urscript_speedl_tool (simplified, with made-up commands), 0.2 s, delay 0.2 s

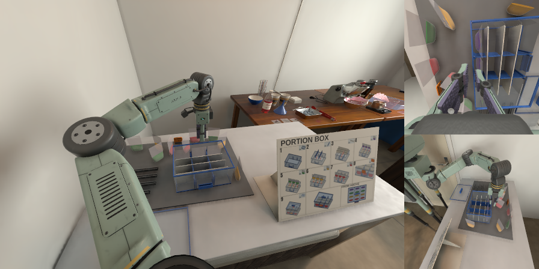R -2 389 506, 0 100 0, 12 0 -99, 14. Base. Camera 542, 0 60 80, 100 0 0

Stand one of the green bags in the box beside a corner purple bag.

speedl(in_tool([0.102, -0.187, 0.001, -0.01, -0.02, 0.29]), a=5)
rq_move(213)
set_base([0.000, 0.000, 0.00])
